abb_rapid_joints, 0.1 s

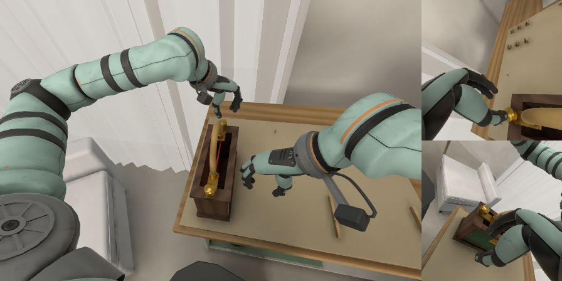R joints 85 41 -60 126 105 -75 33, 328 41 208, -1 0 -100, 1 100 0, 36, tips 13 15 105, 20 64 105, 6 64 106. L joints 65 73 -42 120 96 -83 56, 496 191 214, 0 1 -100, -87 49 0, 32, tips 12 -17 104, 20 -62 105, 5 -62 106. Torso joints 226. Base. Head 27 42. Camera 143 34 546, 56 34 -76, 45 -89 -7
T_ROB_R: MoveAbsJ [85.1,41.5,-59.6,125.5,105.4,-75.5,33.2], vmax, fine, tool0;
T_ROB_R: g_MoveTo 36.3;
T_ROB_R: Set_thumb [12.8,15.0,104.9];
T_ROB_R: Set_index [19.7,63.8,105.4];
T_ROB_R: Set_middle [5.6,63.9,105.6];
T_ROB_L: MoveAbsJ [64.7,72.6,-41.5,119.9,96.3,-82.6,56.3], vmax, fine, tool0;
T_ROB_L: g_MoveTo 32.2;
T_ROB_L: Set_thumb [12.3,-17.0,104.4];
T_ROB_L: Set_index [19.7,-61.9,105.2];
T_ROB_L: Set_middle [4.9,-61.6,105.6];
Set_torso [226.0];
Set_base [0.0,0.0,0.0];
Set_head [27.1,41.9];

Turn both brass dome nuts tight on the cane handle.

T_ROB_R: MoveAbsJ [85.2,41.4,-59.6,125.4,105.4,-75.5,33.2], vmax, fine, tool0;
T_ROB_R: g_MoveTo 36.1;
T_ROB_R: Set_thumb [12.9,14.8,104.9];
T_ROB_R: Set_index [19.5,63.5,105.3];
T_ROB_R: Set_middle [5.5,64.0,105.6];
T_ROB_L: MoveAbsJ [64.6,72.6,-41.5,119.8,96.3,-82.6,56.2], vmax, fine, tool0;
T_ROB_L: g_MoveTo 32.3;
T_ROB_L: Set_thumb [12.5,-17.1,104.4];
T_ROB_L: Set_middle [4.9,-61.7,105.6];
Set_head [26.9,42.0];
